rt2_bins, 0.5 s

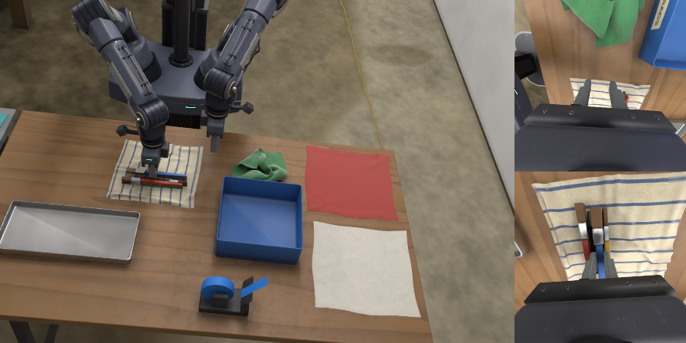R 527 -12 37, 0 0 -100, -100 1 0, 13. L 457 159 111, 0 0 -100, 100 0 0, 34. Base. Camera 1624 181 1248, -68 7 -73, -3 99 12

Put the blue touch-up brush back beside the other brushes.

0 128 128 125 128 128 128 198 128 128 128 128 128 128 175 128 128 128
